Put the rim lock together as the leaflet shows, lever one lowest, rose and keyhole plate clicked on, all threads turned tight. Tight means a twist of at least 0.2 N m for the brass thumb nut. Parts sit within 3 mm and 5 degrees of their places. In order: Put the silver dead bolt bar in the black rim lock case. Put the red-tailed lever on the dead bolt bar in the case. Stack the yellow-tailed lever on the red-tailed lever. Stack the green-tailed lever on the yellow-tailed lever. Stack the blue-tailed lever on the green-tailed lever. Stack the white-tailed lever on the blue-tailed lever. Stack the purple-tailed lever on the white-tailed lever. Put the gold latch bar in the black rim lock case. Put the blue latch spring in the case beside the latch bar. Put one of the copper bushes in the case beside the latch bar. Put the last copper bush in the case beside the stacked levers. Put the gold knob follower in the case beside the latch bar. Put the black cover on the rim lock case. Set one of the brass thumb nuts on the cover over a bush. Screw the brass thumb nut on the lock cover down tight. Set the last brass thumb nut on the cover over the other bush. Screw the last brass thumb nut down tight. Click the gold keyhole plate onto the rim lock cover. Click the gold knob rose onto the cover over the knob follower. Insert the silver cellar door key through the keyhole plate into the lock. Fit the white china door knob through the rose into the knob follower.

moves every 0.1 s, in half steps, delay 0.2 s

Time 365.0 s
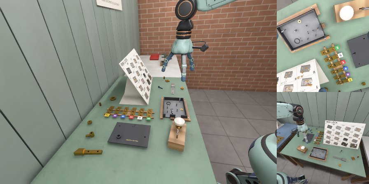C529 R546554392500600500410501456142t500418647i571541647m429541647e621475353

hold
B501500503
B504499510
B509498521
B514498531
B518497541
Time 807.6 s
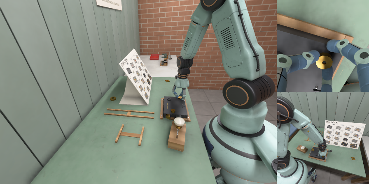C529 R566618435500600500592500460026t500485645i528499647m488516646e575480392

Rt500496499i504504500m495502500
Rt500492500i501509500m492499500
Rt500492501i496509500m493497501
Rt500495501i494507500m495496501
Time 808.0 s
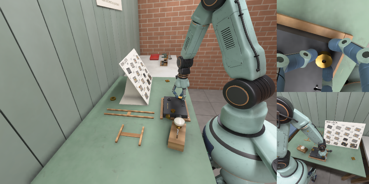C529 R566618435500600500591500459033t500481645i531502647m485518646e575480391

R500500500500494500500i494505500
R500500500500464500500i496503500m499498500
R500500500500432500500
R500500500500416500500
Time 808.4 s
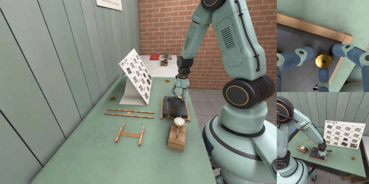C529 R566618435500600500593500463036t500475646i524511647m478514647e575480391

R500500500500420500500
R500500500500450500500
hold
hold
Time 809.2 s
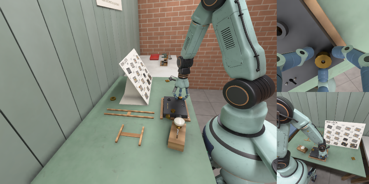C529 R566618435500600500598500522031t500477647i521512647m480512647e575480391

Rt500506500i495497500m501500500
Rt500506500i495497500
Rt500506497i493496496m509495496
R500502500t500514492i482490489m521488488
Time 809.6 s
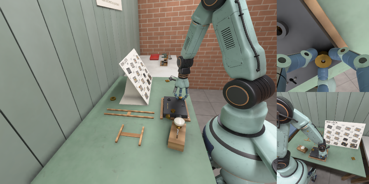C529 R566618435500600500598500522023t500482648i516510648m481511648e575480391

Rt500519489i476486483m527484483
Rt500518490i478487485m524486485
Rt500517491
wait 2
R500500500500524500500
R500500500500550500500
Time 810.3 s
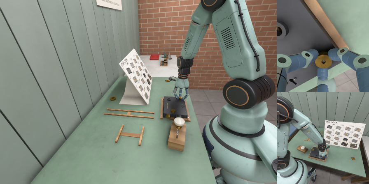C529 R566618434500600500598500522019t500483646i515509646m483509646e575480391

R500500500500560500500
R500500500500556500500i476490486m521484486
R500498500500534500500
R500498500500512500500i474495486m518481487
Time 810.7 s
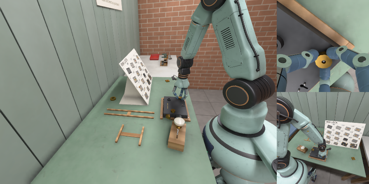C529 R566618435500600500599500487019t500484646i517505646m486513646e575480391

Rt500519489i471495483m520478484
Rt500521488i468494481m522476481
R500498500500504500500t500523486i465493478m525474478
R500498500500524500500m524473478
R500498500500542500500i465494478
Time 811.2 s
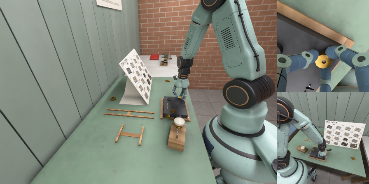C529 R566618435500600500597500478018t500484646i517504646m487514646e575480392

R500498498500532500500i465495478m523471478
R500498498500512500500i465498479
Rt501522487m521468478
Rt501522487i464500479m521467478
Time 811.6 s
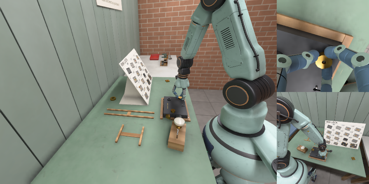C529 R566618435500600500591500459018t500485645i517502645m488515646e575480392

R500498498500506500500
R500498498500524500500t501522487i464501479m520466477
R500498498500542500500t501522487i463502479m520465477
R500498498500534500500
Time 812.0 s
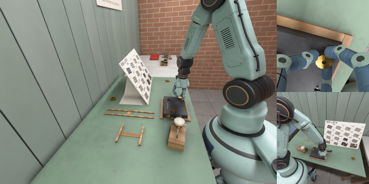C529 R566618435500600500590500457018t500485645i517502645m488515646e575480392

Rt501522487i463506480m518462477
Rt502522486m517461476
Rt502522486
Rt501517490i470505485m520470480
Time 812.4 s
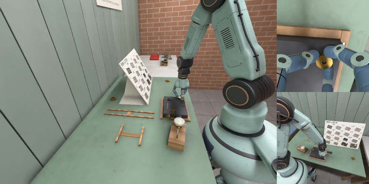C529 R566618435500600500580500441018t500485645i516501645m490517645e575480392

Rt500506497i489500496m506489496
Rt500499500i501500500m499500500
R502498498t500497500i502502500m496501500
Rt500495500i503504500m494502500
Rt500491500i507508500m490502500
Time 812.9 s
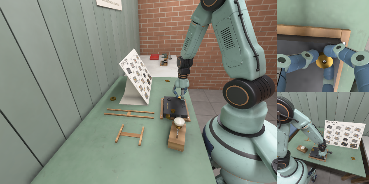C529 R566618435500600500580500440022t500483645i519500646m490518645e575480392

Rt500491501i507510501m490497501
Rt500495501i503511501m493495501
Ri499507501
Rm498498500
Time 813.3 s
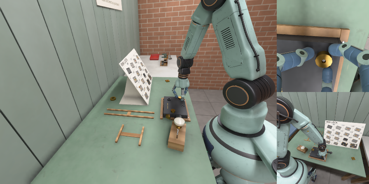C529 R566618434500600500580500440036t500475646i525507646m481519646e575480391

Rm499499500
Ri499500500
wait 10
R500486500
R500470500t500495500i504502500m495502500
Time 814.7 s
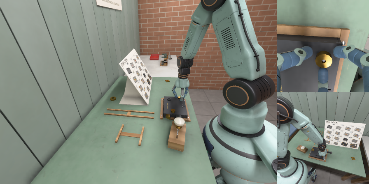C529 R566618435500600500580500440038t500473646i524514647m477514646e575480391

R499452504
R498440511500498502500
R498446529499492504500
R498464549499488506500
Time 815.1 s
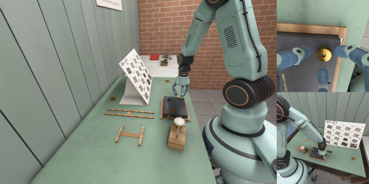C529 R566610435500600500580500440046t500469646i527515647m473516646e578476384

R498484578500482508500
R495500597498476513500
R494506609499474515500
R495506617501472516500
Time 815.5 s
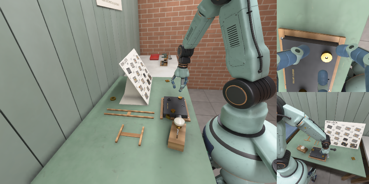C529 R565603448494600499586505449048t500468646i527516647m472516646e579479392

R494506622503472516500
R494508620505472515500
R494508620506472517500
R495506617506472517500
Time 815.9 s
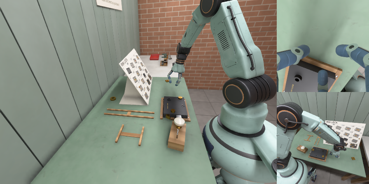C529 R564604470485599497593513466048t500468646i527516647m472516646e580487406

R494506622508472519500
R494508620508472519500
R494508618508472517500
R493508616509474516500
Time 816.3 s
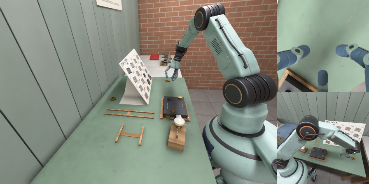C529 R562606499472596495596528489048t500468646i528516647m472516646e584507429

R494514599509480516500
R496522578507484513500
R496536552506488509500
R498548529505494505500
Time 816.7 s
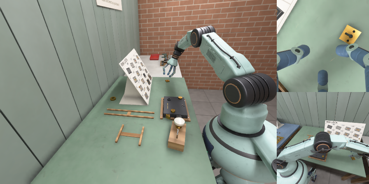C529 R561608522462592494592538508048t500468646i528516647m472516646e589532443

R499542515
R499530504
R498518500
hold
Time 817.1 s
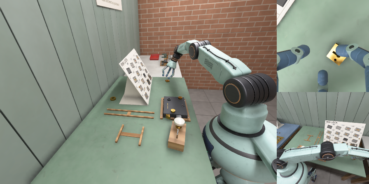C529 R561616528460591494591540513048t500468646i528516647m472516646e590543446

hold
hold
R502510502
R507520503
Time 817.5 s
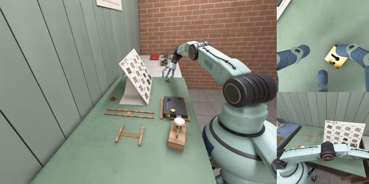C529 R561618528460591494590541513048t500468646i528516647m472516646e590543446

R507526503
R504524501500502502500t500506500i495497500m505498500
R500522500t500512500i490494500m510494500
R500518500500500500500t500512500i489494500m510494500
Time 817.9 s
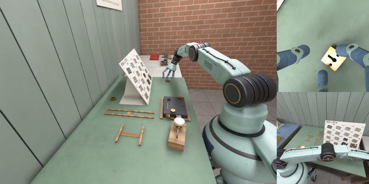C529 R562622528460591494590541513047t500468646i527516647m472516646e591546447

R500512500i491495500m510494500
Rt500505500i494498500m506498500
Ri492499499m507499499
Ri493500498m506500498
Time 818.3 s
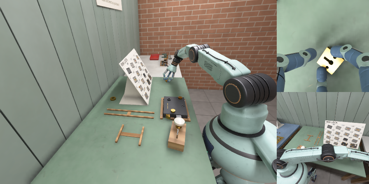C529 R562624528459591495590541513028t500481646i522509648m478509648e591547447

Rt500504498i488497496m511497496
Rt500507496i484495493m515495494
Rt500507497i483495493m516495494
hold
hold
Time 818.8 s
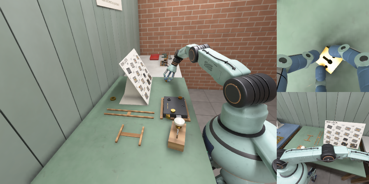C529 R562625528459591495590541513021t500488644i521506647m478507647e591547447

hold
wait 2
R496496499
R496486499
R498476500
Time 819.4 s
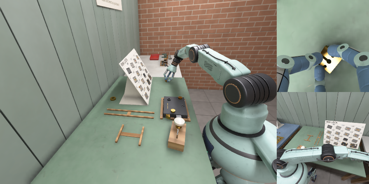C529 R562625528459591495590541513019t500491643i521505647m478506647e591547447

R500472500
R502482500i484498494
hold
R500500500
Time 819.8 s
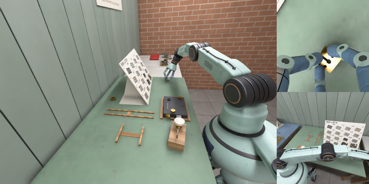C529 R562620528459591495590541513019t500491643i520505647m478506647e591545447

hold
R500498500
R500484498t500499500i485498494
R501470496502496500500
R500458482505488497500
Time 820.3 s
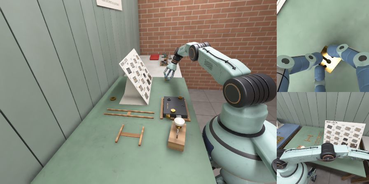C529 R562619528459591494590541512019t500491643i520505647m478506647e591545447

R500456461509476494500i484498494
R499466437516460489500t500501500
R501480416520446486500
R502488402521436483500
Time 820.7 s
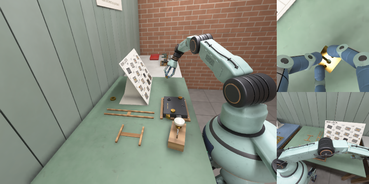C529 R562611520464593495588536532019t500490643i520505647m478506647e588526441

R501490398519430482500
R501488396516428480500
R503490393514426481500t500499500i485498494
R502490391511426482500
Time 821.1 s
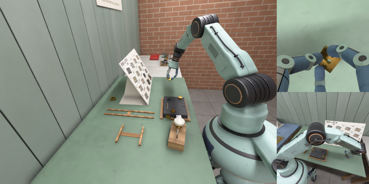C529 R563609501477597495568520570019t500491643i520505647m478506647e583509430

R501490394509426482500m516497494
R501490394504426481500
R501490394502426481500t500501500i484498494m517497494
R501490394498424482500
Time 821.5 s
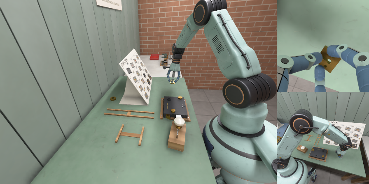C529 R563607478493600495523506597019t500490643i520504647m478506647e578494414

R501490396496426480500
R501492396492426481500
R501492396490426482500t500499500i485499494m516498494
R501490394486428482500t500498501i486499495m515498495
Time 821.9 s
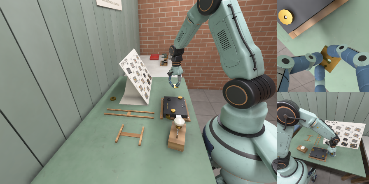C529 R564605455509599496468507594019t500491643i520504647m478506648e575484398

R499490394484428481500m514498495
R499492396482428481500
R500494400480432482500i487499495
R501500414480442484500m514498495
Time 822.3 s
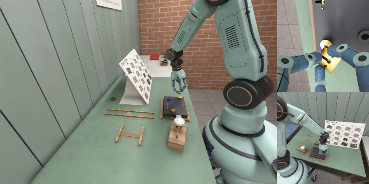C529 R565603432525597496425522563020t500490644i520505647m478506648e574478384

R500510431481454488500t500499500
R501530453486470493500i487500495
R499546476491484496500
R500546490t500501500i486499495
